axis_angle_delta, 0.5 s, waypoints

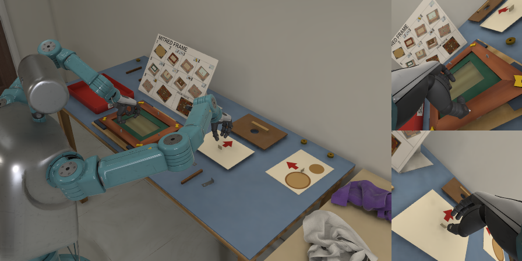R 736 -250 78, 0 1 -100, 100 -1 0, 21, tips 15 29 124, 24 64 126, 6 65 125. L 536 86 74, -4 -3 -100, -100 -8 4, 27, tips 16 -17 106, 16 -77 108, 6 -43 74. Base. Camera -168 -1067 973, 56 59 -58, 73 -68 0

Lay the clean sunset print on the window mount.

right position: 0.0 0.0 -4.8; rotation: -0.01 0.22 0.97 0.4; gripper: 0.7; thumb: 0.0 0.6 0.0; index: 0.0 -0.7 0.0; middle: 0.0 -0.6 0.0
left position: 0.0 0.0 0.0; thumb: 0.0 0.0 0.0; index: -0.1 0.0 0.0; middle: 0.0 0.0 -0.1
base: 0.0 0.0 0.0
